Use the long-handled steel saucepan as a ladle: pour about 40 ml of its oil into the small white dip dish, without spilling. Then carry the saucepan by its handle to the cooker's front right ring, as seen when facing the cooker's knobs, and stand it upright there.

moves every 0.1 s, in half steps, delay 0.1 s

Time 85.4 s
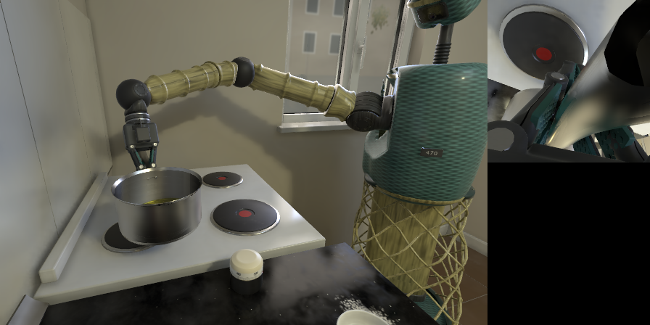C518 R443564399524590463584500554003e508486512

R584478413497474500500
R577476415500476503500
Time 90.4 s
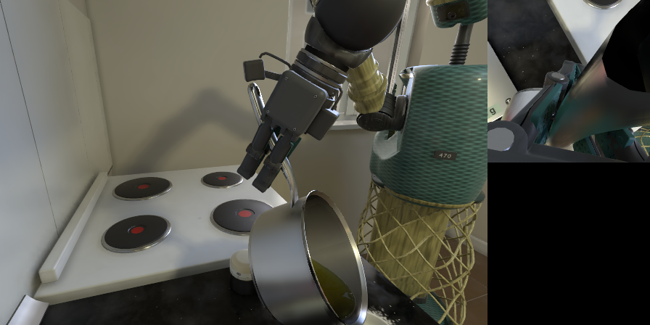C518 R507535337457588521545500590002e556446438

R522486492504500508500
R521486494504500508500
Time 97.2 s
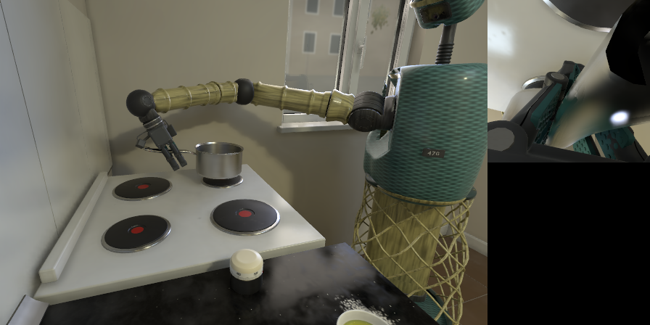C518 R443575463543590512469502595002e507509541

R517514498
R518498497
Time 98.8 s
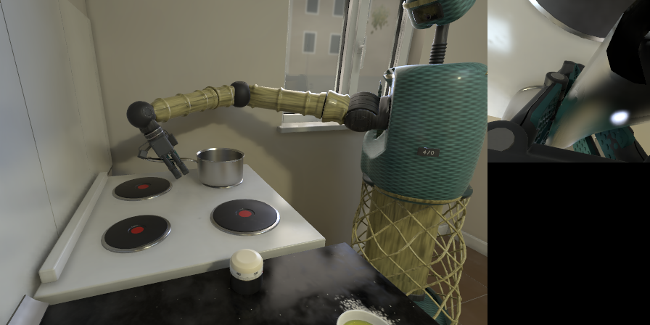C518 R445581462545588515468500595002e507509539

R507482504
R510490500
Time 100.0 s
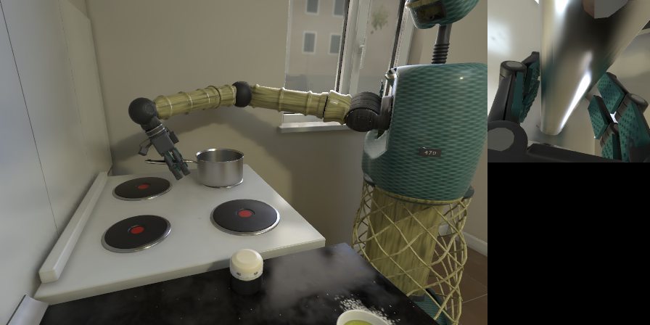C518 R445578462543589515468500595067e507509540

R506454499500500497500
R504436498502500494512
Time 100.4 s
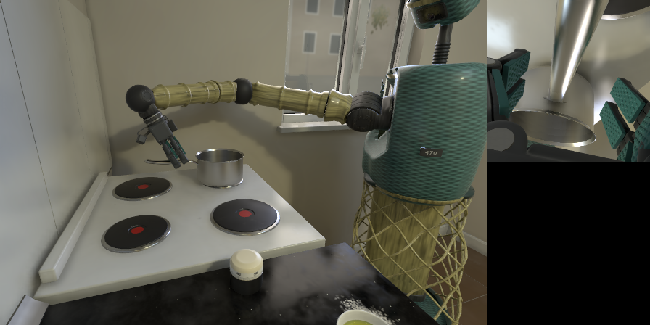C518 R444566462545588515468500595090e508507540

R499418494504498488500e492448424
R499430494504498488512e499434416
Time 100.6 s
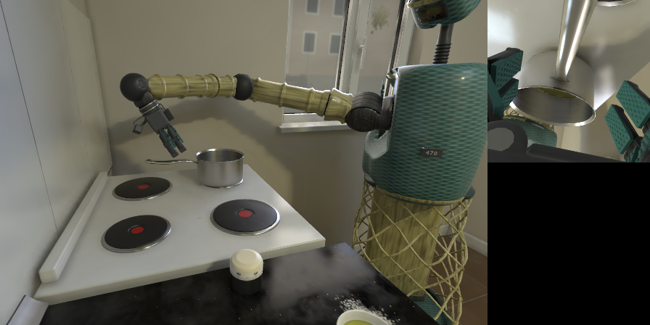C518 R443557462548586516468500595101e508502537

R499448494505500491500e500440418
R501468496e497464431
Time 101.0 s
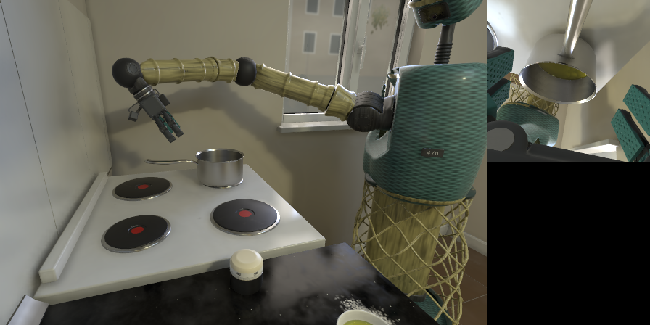C518 R443546461552583518468499595112e510486528

hold
hold
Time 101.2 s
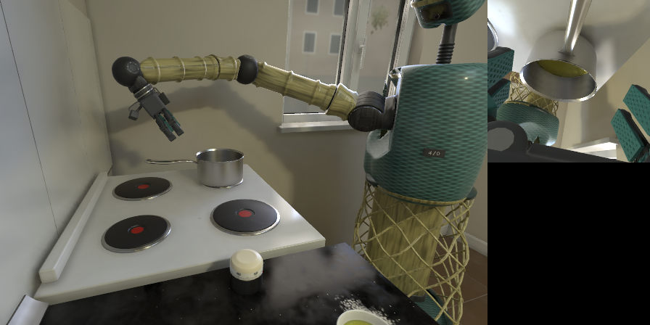C518 R443546461553583519468499595112e510486527

R499506502
hold
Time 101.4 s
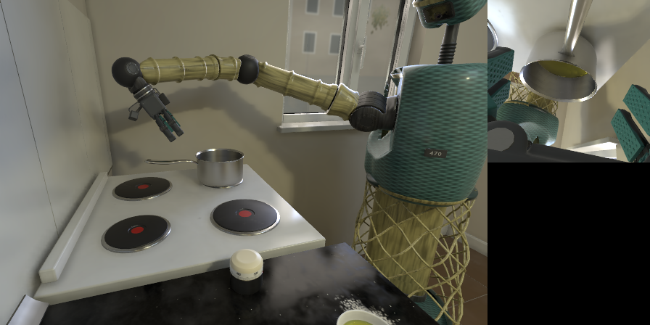C518 R443546461553583519468499595112e510486527

hold
hold
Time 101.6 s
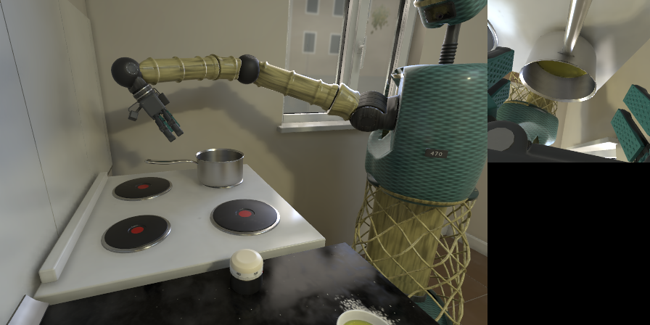C518 R443546461553583519468499595112e510487526

hold
hold
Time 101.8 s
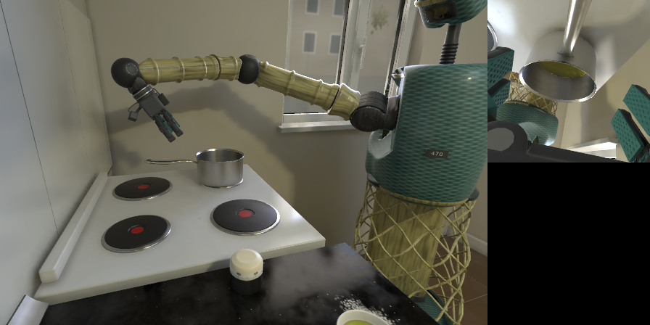C518 R443546461553583519468499595112e510487526

hold
hold
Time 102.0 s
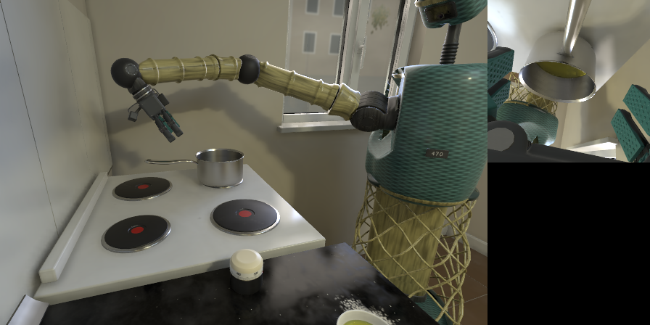C518 R443546461553583519468499595112e510487526

hold
hold
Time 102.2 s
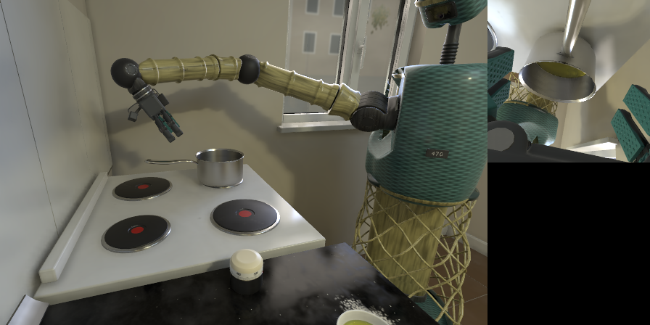C518 R442547461553583519468499595112e510487526

hold
hold
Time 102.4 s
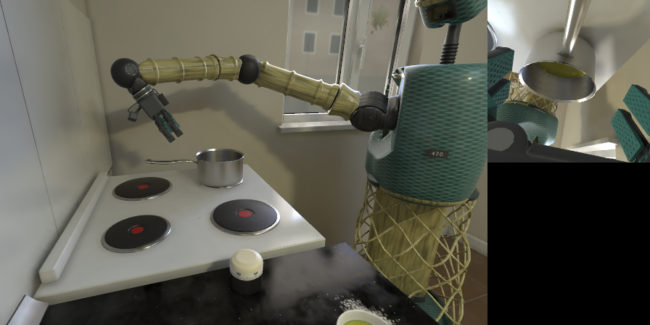C518 R442547461553583519468499595112e510487526

done
